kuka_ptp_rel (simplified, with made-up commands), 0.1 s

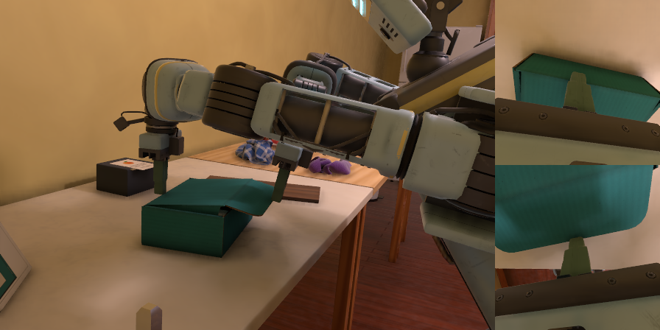R joints 142 24 -98 126 91 -81 98, 402 -53 876, 20 1 -98, 7 -100 1, 0. L joints 133 -2 -102 45 -75 88 -130, 643 9 873, 0 0 -100, 6 -100 0, 0. Torso joints 301. Base. Camera 197 850 1135, 28 -94 -21, -95 -30 6

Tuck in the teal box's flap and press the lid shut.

R: PTP_REL {A1 0.13, A2 -0.30, A3 0.36, A4 0.12, A5 0.28, A6 -0.18, A7 0.44}
L: PTP_REL {A1 0.01, A2 -0.07, A3 -0.01, A4 -0.03, A5 -0.01, A6 0.02, A7 0.04}
